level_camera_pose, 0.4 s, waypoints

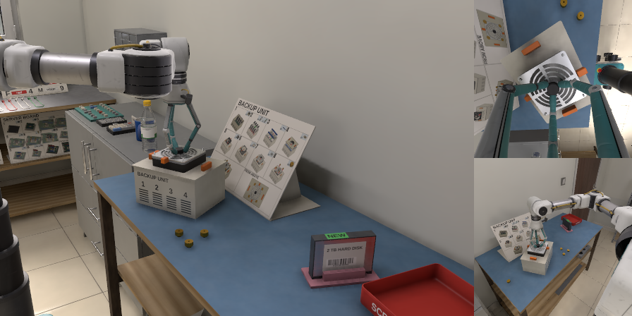R -173 467 1347, 0 100 0, -100 0 -1, 24, tips 0 -18 200, 16 9 200, -16 9 199. Base. Camera 1463, 0 35 94, 100 -1 0
R457617587500600500400500499024t500500500i500500500m500500500 B500500500

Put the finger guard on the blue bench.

R457615587500600500400500499005t500522491i473484488m527485488
